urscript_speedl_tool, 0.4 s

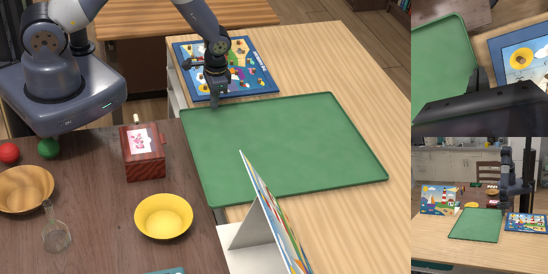R 60 990 1274, 1 100 1, -24 0 97, 3. Base. Camera 1011, 2 66 75, 100 -3 0

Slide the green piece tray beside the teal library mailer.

speedl(in_tool([-0.145, -0.004, 0.004, 0.00, -0.10, 0.00]), a=5)
rq_move(254)
set_base([0.000, 0.000, 0.000])
